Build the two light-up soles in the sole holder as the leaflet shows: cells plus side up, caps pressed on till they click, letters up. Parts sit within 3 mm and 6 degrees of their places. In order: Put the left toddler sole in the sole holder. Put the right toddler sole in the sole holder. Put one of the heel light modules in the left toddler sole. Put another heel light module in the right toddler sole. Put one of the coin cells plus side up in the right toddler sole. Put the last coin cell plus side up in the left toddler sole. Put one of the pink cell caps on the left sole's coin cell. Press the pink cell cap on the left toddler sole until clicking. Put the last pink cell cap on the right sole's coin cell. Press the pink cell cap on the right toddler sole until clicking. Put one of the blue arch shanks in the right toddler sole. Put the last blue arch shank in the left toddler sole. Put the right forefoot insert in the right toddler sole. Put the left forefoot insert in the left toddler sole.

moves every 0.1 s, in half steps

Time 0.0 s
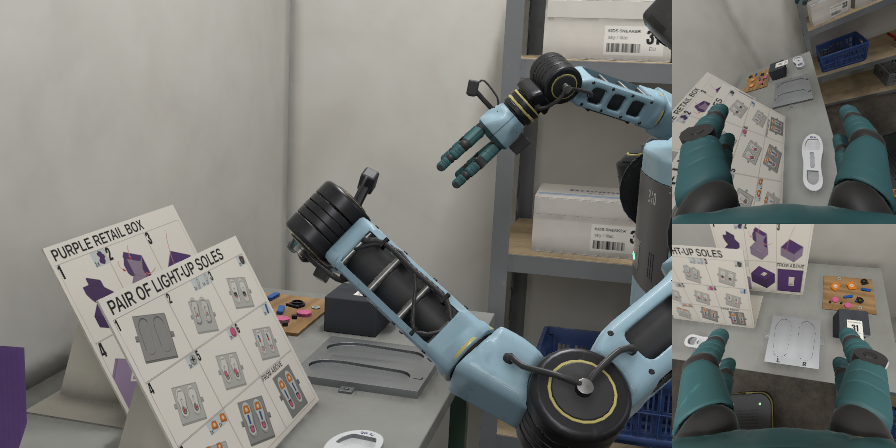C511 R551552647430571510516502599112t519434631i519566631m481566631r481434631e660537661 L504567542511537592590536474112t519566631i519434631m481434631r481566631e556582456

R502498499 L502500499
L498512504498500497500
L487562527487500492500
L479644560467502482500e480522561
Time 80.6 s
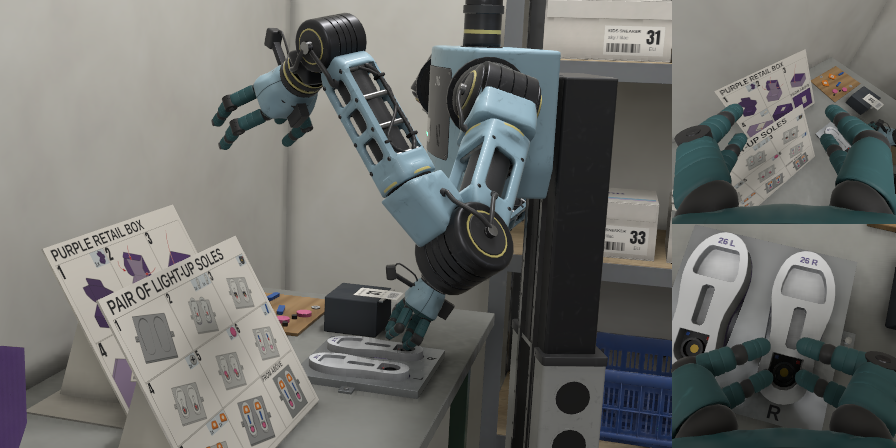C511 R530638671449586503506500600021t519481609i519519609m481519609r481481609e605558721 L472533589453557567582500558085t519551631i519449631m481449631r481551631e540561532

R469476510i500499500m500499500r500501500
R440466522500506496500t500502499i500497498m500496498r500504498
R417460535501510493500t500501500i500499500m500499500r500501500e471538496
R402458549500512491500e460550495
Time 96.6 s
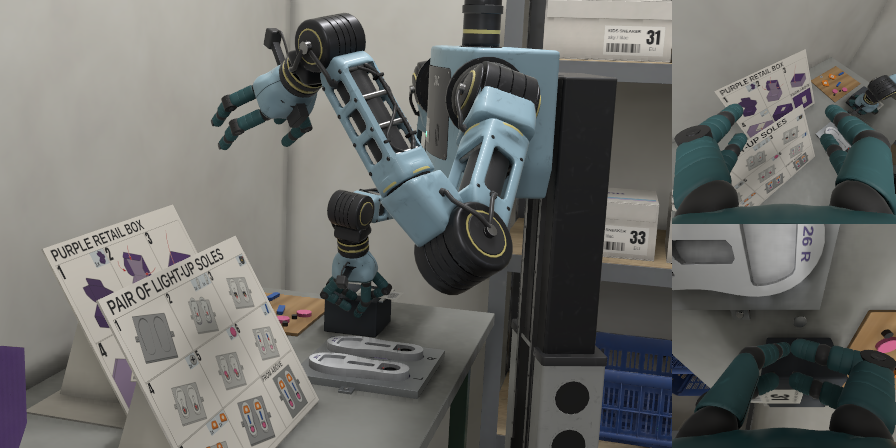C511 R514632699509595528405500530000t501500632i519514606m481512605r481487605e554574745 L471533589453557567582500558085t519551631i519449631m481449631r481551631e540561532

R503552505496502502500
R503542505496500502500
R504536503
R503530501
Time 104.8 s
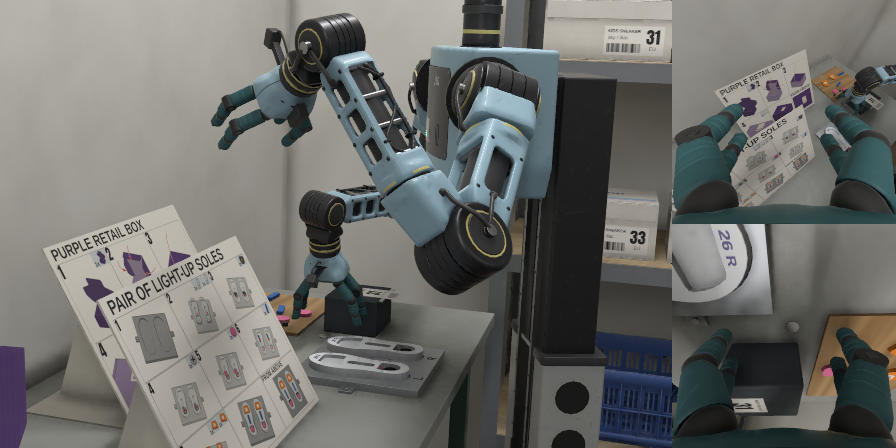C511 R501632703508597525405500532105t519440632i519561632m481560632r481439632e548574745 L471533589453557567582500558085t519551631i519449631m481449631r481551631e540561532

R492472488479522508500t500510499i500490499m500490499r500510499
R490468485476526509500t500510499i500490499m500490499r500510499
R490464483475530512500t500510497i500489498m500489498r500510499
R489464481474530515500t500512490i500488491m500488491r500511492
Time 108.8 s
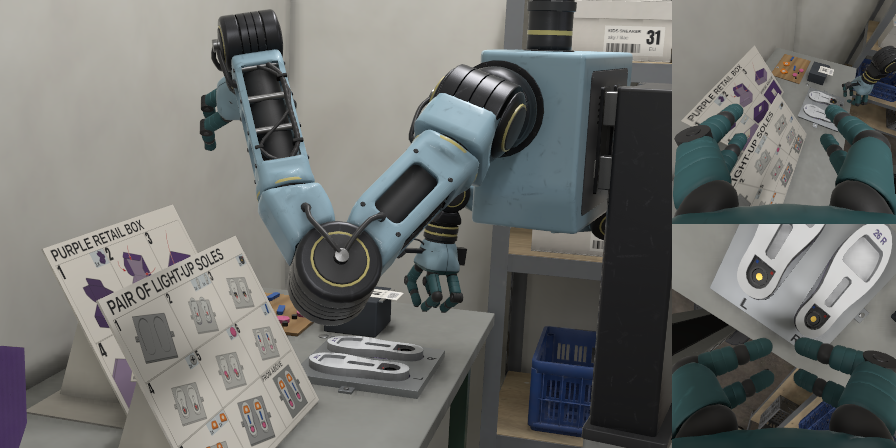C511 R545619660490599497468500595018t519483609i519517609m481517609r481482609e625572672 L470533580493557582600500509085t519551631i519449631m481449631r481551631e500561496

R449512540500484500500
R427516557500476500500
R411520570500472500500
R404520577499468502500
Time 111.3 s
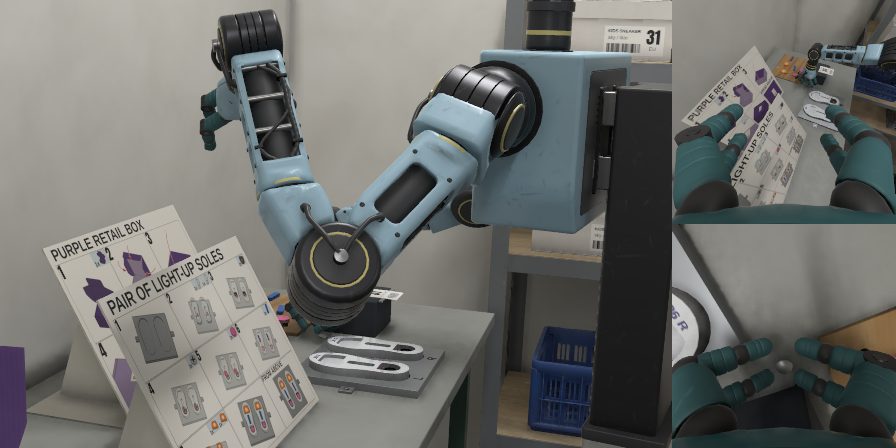C511 R495644701493599492425500566018t519482609i519517609m481517609r481482609e567568677 L470533579493557582600500509085t519551631i519449631m481449631r481551631e500561496

R500522500
R501520498
R503518499501500498500
R503512499
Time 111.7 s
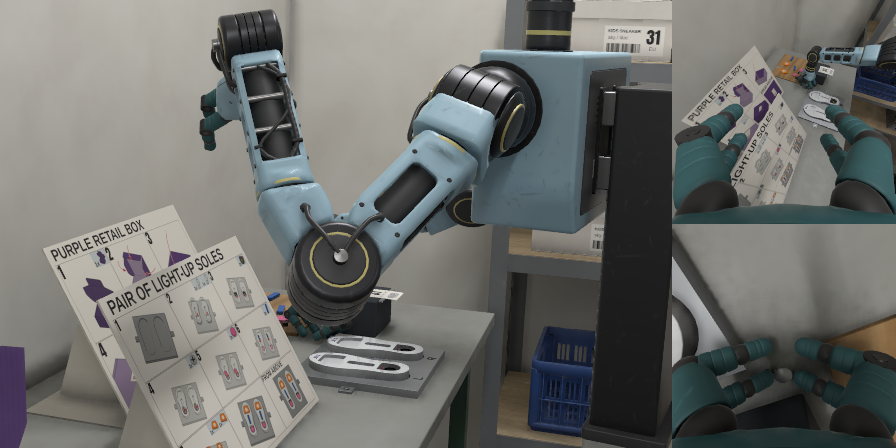C511 R494648701493599492425500566018t519482609i519517609m481517609r481482609e564568676 L470533579493557582600500509085t519551631i519449631m481449631r481551631e500561496

hold
hold
Rt500505500i500495500m500496501r500504501
hold
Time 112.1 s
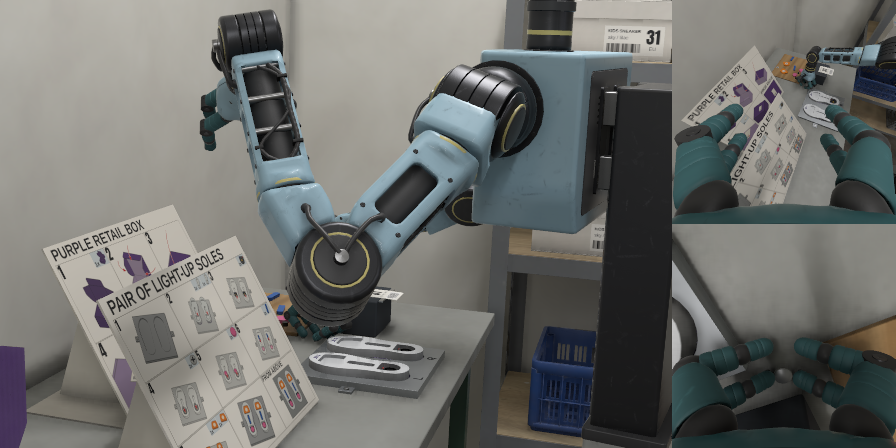C511 R494648701494600493425500566015t519485609i519515609m481515608r481484608e563567675 L470533579493557582600500509085t519551631i519449631m481449631r481551631e500561496

Ri500495500m500496501r500504501
Rt500505500i500495500m500496501r500504501
Rt500500501i500499500m500501501r500499501
Rt500501499i500498498m500499499r500501499
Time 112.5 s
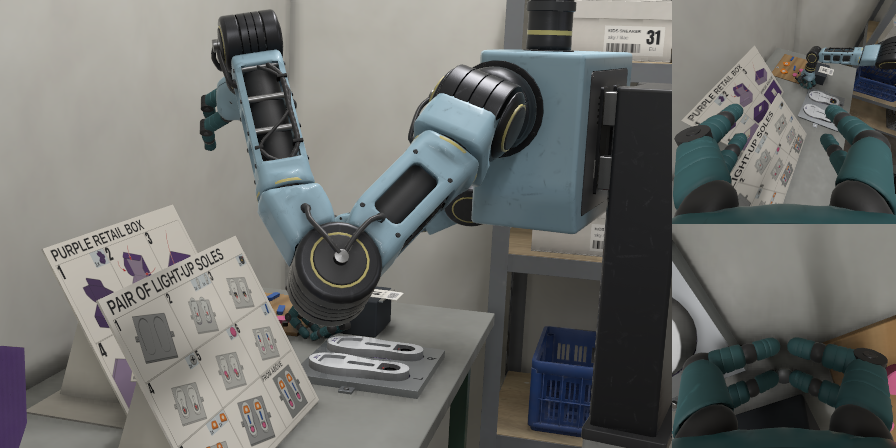C511 R494648701494600493425500566006t519489609i519511609m481513608r481487608e563567675 L470533579493557582600500509085t519551631i519449631m481449631r481551631e500561496

Ri500498498m500498499r500502499
Rt500502498i500497498m500496499r500504499
Rt500502499
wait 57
R504490498
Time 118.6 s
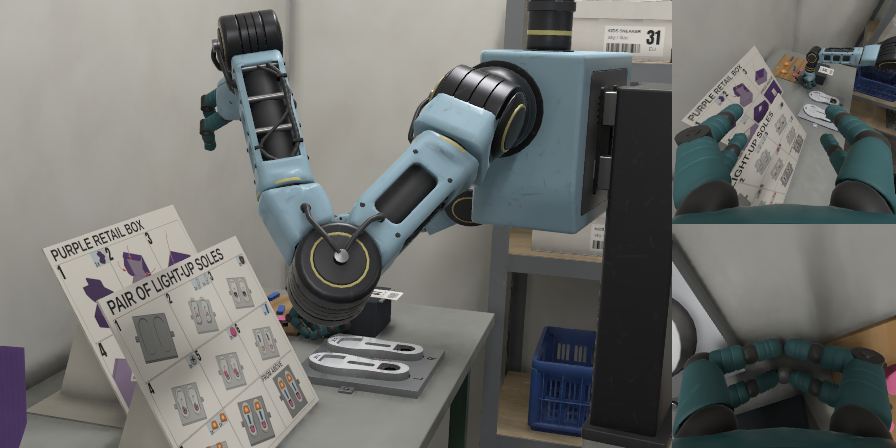C511 R494648701494600493425500566001t519491607i519508607m481513608r481487608e563567675 L470533579493557582600500509085t519551631i519449631m481449631r481551631e500561496

R504476498499498502500
R505462496
R505454496499500502500
R508454491498502503500
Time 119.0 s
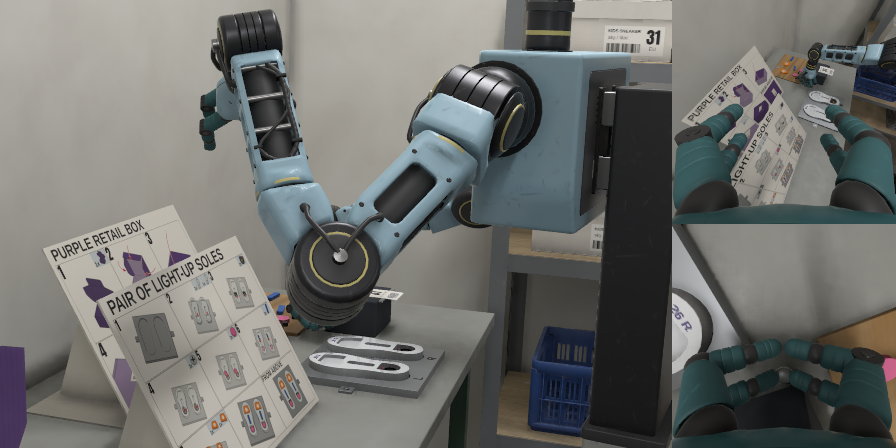C511 R495642701493599492424500565001t519491607i519508607m481513609r481487609e567568677 L470533580493557582600500509085t519551631i519449631m481449631r481551631e500561496

R513454487495506504500
R526458479491512506500
R541458472488518511500
R552460465485524514500
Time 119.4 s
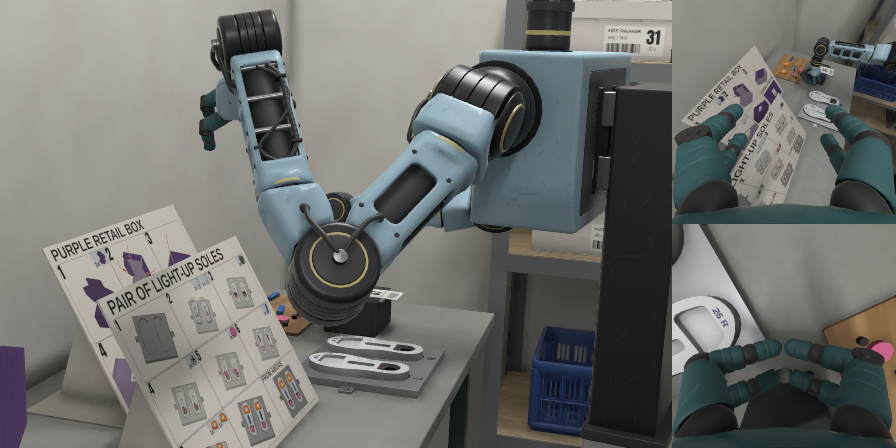C511 R499635697488599489429499571001t519491607i519508607m481513609r481487609e576571679 L470533579493557582600500509085t519551631i519449631m481449631r481551631e500561496

R560462461483526518500
R566468463482530519500e610516502
R570472465480530523500
R571478471479532524500
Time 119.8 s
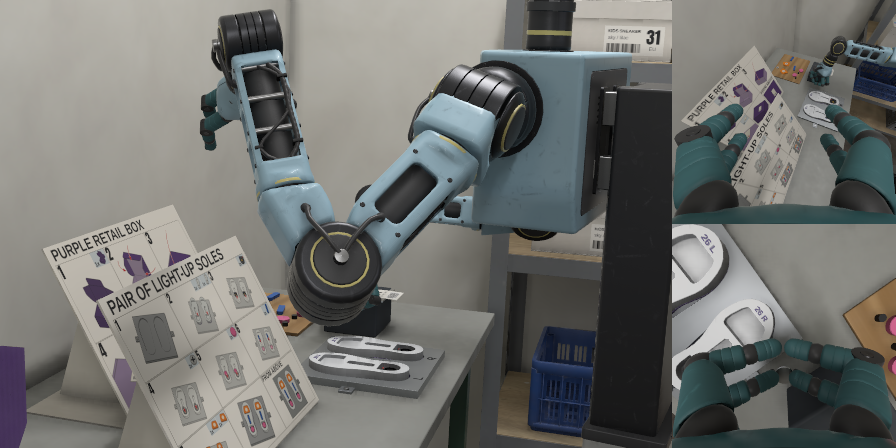C511 R509629691474595483442499582001t519491607i519508607m481512609r481487609e594574680 L470533579493557582600500509085t519551631i519449631m481449631r481551631e500561496

R570482475478532529500
R570488482479532531500
R568492488480532533500
R568496496482532534500
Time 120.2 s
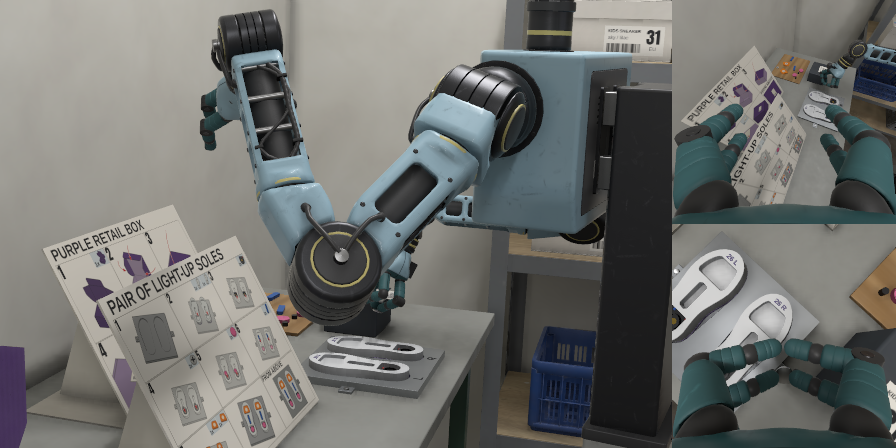C511 R520627688454586479458500591001t519491607i519508607m481512609r481487609e615574675 L470533580493557582600500509085t519551631i519449631m481449631r481551631e500561496

R567498497485532536500
R566502499487532537500
R565504501490530537500
R565504503490530537500
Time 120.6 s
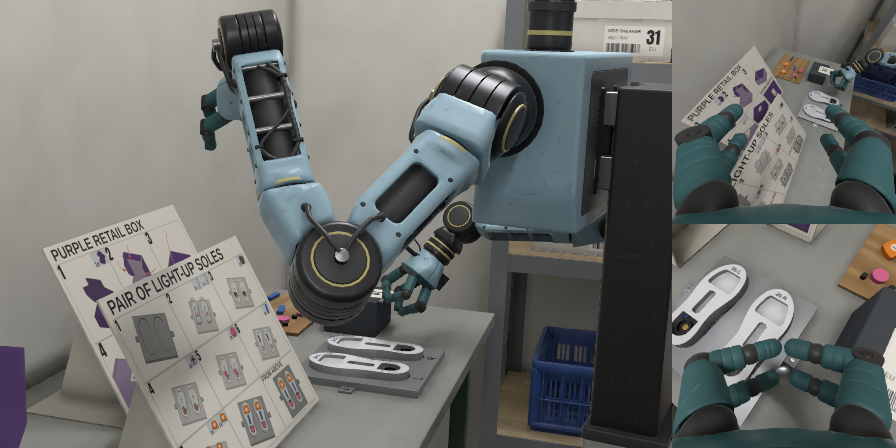C511 R530626688434573483475500597001t519491607i519508607m481512609r481487609e631573664 L470533580493557582600500509085t519551631i519449631m481449631r481551631e500561496

R564504505491530538500
R565506508493530539500
R563510514496530541500
R560514522497528544500
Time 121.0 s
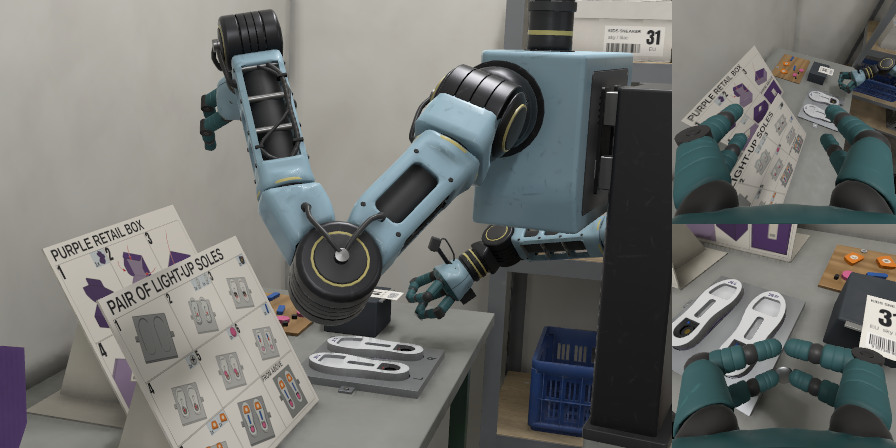C511 R540627690418556492490501600001t519491607i519508607m481512609r481487609e639572649 L470533579493557582600500509085t519551631i519449631m481449631r481551631e500561496

R557518529499524545500
R552522540499518545500
R546524550500514546500
R540526559501510549500
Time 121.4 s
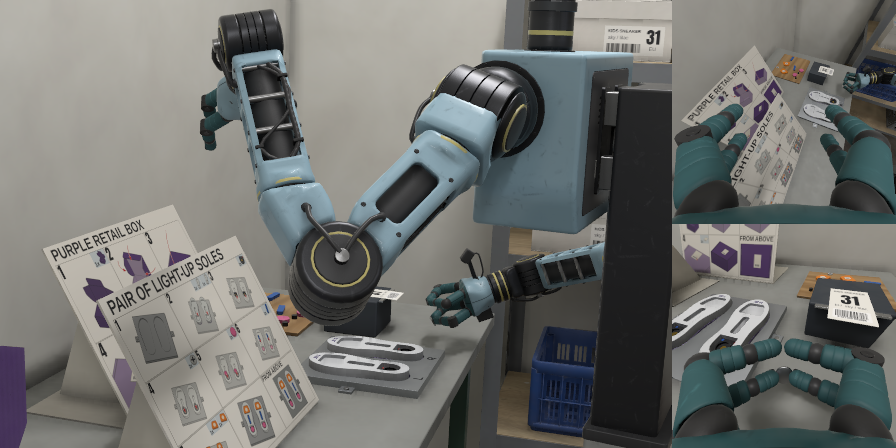C511 R548630697406533500500500600001t519491607i519508607m481512609r481487609e635576638 L470532579493557582600500509085t519551631i519449631m481449631r481551631e500561496

R536528561501508549500
R531528557501508544500
R525526548501506537500
R516524533500504524500
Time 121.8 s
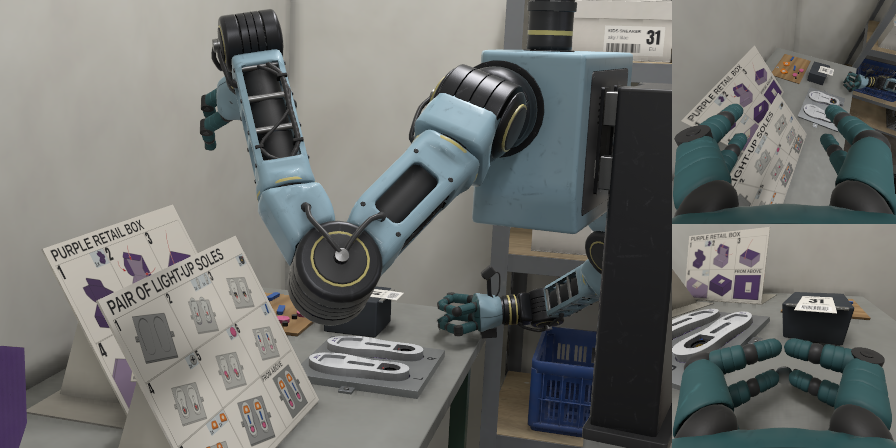C511 R553634706400508504504500600001t519491607i519508607m481512609r481487609e623583644 L470533580493557582600500509085t519551631i519449631m481449631r481551631e500561496

R509522518501502513500
R505522506
R502522501
R501522498
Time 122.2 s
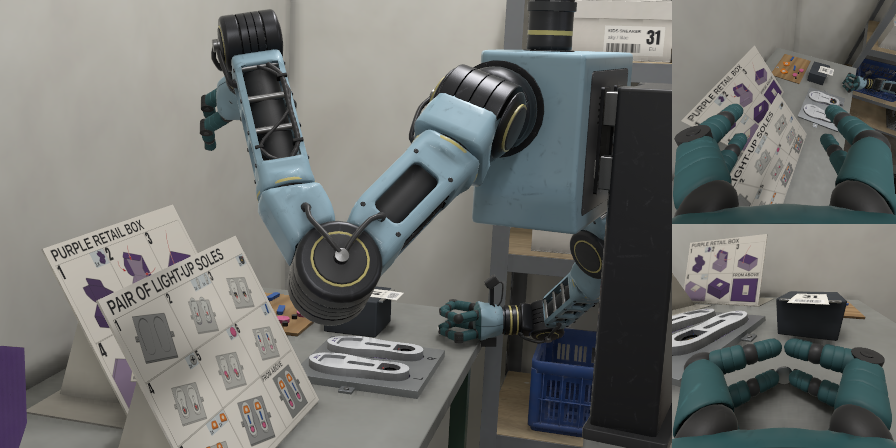C511 R554637708400504505505500600001t519491607i519508607m481512609r481487609e618584649 L470533579493557582600500509085t519551631i519449631m481449631r481551631e500561496

R501522498
hold
hold
hold
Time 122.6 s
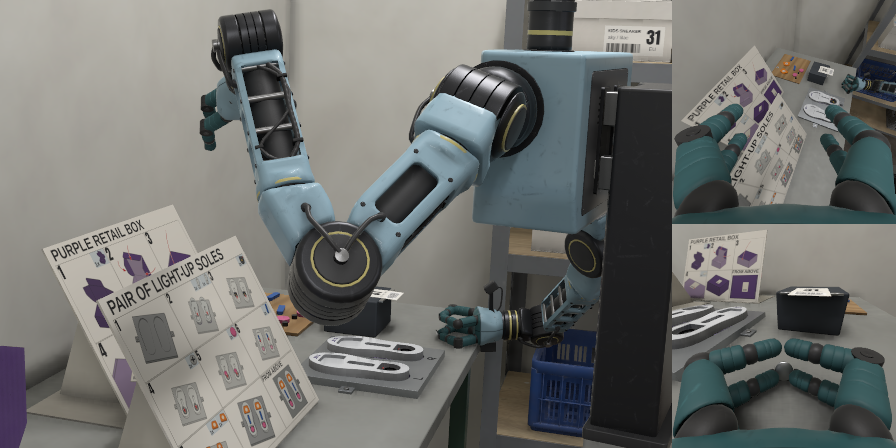C511 R554640708400505504504500600001t519491607i519508607m481513609r481487609e616584651 L470533579493557582600500509085t519551631i519449631m481449631r481551631e500561496

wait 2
Rm500497498r500503498
Rt500499501i500501501r500502499
R503502499m500498499
R506502499i500502501
